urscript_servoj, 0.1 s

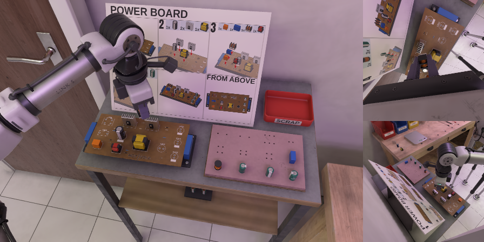R joints -76 100 79 96 -101 -99 16, 701 236 121, 1 -1 -100, -61 -79 0, 19. Torso joints 612. Camera 376 -95 675, 49 33 -80, 49 -87 -6
servoj([-1.3316, 1.7427, 1.3873, 1.6756, -1.7663, -1.7253, 0.2821])
rq_move(211)
set_torso([0.612])

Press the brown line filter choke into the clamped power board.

servoj([-1.3693, 1.7300, 1.3821, 1.6351, -1.7482, -1.7447, 0.5227])
rq_move(234)
